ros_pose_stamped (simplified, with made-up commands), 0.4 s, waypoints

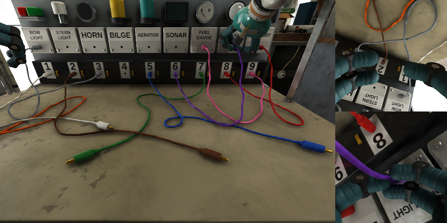R 731 -216 131, 77 1 -64, 36 83 44, 0, tips 0 -9 129, 12 6 127, -12 -2 127. L 498 317 128, 67 -1 -74, -25 94 -24, 26, tips 0 22 130, 12 -21 130, -12 -21 130. Base. Head 0 29. Camera 190 0 192, 88 0 -48, 0 -100 0
right_pose: {position: {x: 0.7313, y: -0.2160, z: 0.1311}, orientation: {x: 0.267, y: 0.866, z: 0.128, w: 0.402}}
right_gripper: {position: 0.0000}
right_thumb: {thumb_x: 0.0000, thumb_y: -0.0093, thumb_z: 0.1288}
right_index: {index_x: 0.0115, index_y: 0.0063, index_z: 0.1269}
right_middle: {middle_x: -0.0115, middle_y: -0.0019, middle_z: 0.1269}
left_pose: {position: {x: 0.4985, y: 0.3172, z: 0.1281}, orientation: {x: -0.162, y: 0.919, z: -0.068, w: 0.352}}
left_gripper: {position: 0.0258}
left_thumb: {thumb_x: 0.0000, thumb_y: 0.0221, thumb_z: 0.1296}
left_index: {index_x: 0.0115, index_y: -0.0210, index_z: 0.1305}
left_middle: {middle_x: -0.0115, middle_y: -0.0206, middle_z: 0.1305}
base: {forward: 0.0000, left: 0.0000, turn_left: 0.000}
head: {pan: -0.001, tilt: 0.499}

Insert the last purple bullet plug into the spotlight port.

right_pose: {position: {x: 0.7244, y: -0.2172, z: 0.1508}, orientation: {x: 0.265, y: 0.866, z: 0.129, w: 0.405}}
right_gripper: {position: 0.0310}
right_thumb: {thumb_x: 0.0000, thumb_y: -0.0228, thumb_z: 0.1297}
right_index: {index_x: 0.0115, index_y: 0.0259, index_z: 0.1318}
right_middle: {middle_x: -0.0115, middle_y: 0.0281, middle_z: 0.1310}
left_pose: {position: {x: 0.4871, y: 0.2425, z: 0.1190}, orientation: {x: -0.056, y: 0.931, z: -0.107, w: 0.344}}
left_thumb: {thumb_x: 0.0000, thumb_y: 0.0220, thumb_z: 0.1296}
left_index: {index_x: 0.0115, index_y: -0.0216, index_z: 0.1302}
left_middle: {middle_x: -0.0115, middle_y: -0.0205, middle_z: 0.1303}
base: {forward: 0.0001, left: 0.0000, turn_left: 0.000}
